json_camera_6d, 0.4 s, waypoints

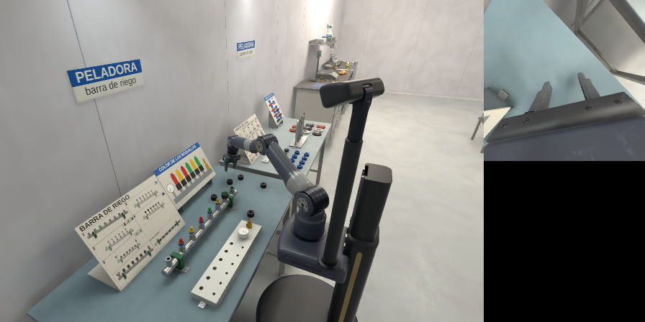R -79 48 1771, -14 76 63, 82 -27 50, 54. Base. Camera 925, -1 -88 -47
{"arm": {"position": [-0.079, 0.048, 1.771], "rotation": [-0.555, -0.589, 0.588, 0.821, -0.271, 0.503], "gripper": 0.054}, "base": [0.000, 0.000, 0.000]}

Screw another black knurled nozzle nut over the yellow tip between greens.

{"arm": {"position": [-0.072, 0.040, 1.759], "rotation": [-0.558, -0.573, 0.601, 0.821, -0.273, 0.502], "gripper": 0.054}, "base": [0.000, 0.000, 0.000]}
